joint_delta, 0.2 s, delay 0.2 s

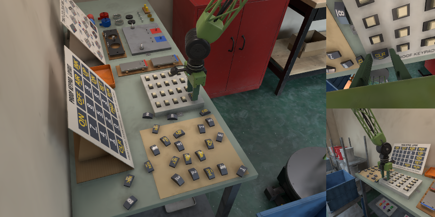R joints 8 47 105 0 28 -20, 847 -114 895, 0 0 -100, 20 -98 0, 46. Torso joints 708. Base. Camera 1039 676 1613, -6 -71 -70, -100 9 0

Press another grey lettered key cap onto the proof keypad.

R482490480500531552500 B500500500
